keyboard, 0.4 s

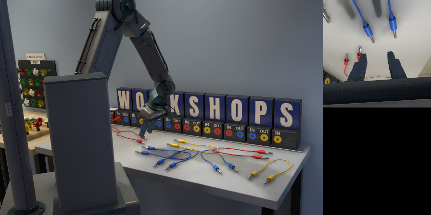R -83 408 1318, -37 88 30, -60 1 -80, 38. Base. Camera 1371, -1 23 97, 100 5 0

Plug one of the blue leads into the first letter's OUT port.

> d23 f4 s47 q9
